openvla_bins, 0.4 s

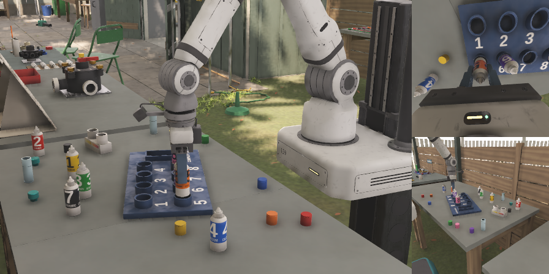R -54 85 1184, 1 95 32, -10 -32 94, 31. Base. Camera 1383, -1 -95 -32

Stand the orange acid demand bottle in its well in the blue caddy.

128 143 133 128 128 128 64 128 128 128
